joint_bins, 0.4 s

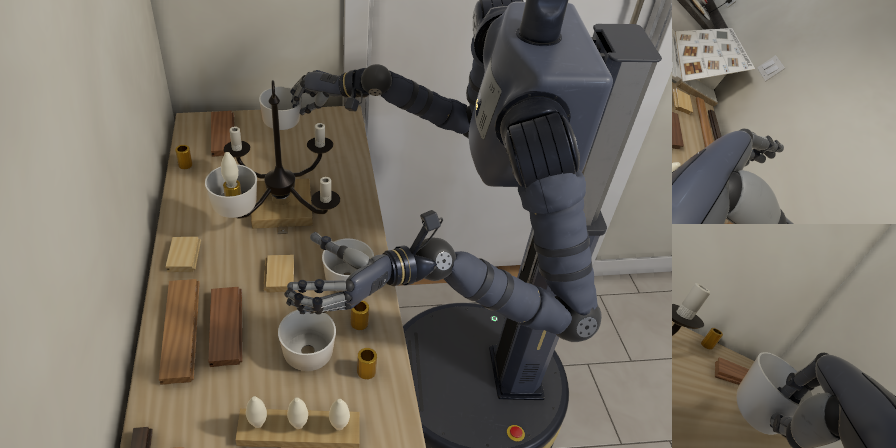R joints -6 16 0 130 -13 -60 28, 513 -304 959, 51 -15 -85, 81 -24 53, 1, tips 15 37 124, 23 52 125, 6 54 125, -10 41 58, -22 40 53. L joints -23 17 21 141 -19 -34 132, 451 387 1130, 96 -25 13, -25 -97 -1, 96, tips 15 12 123, 21 -106 124, 4 -106 125, -13 -107 122, -28 -104 102. Torso joints 737. Base. Camera 389 1093 1894, 2 -72 -69, -100 -3 0

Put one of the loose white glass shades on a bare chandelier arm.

179 130 109 138 146 76 113 0 128 128 128 128 128 128 128 128 128 128 130 126 128 129 127 128 127 128 127 128 129 128 255 128 128 128 128 128 128 128 128 128 128 128 128 128 128 128 129 128 128 128
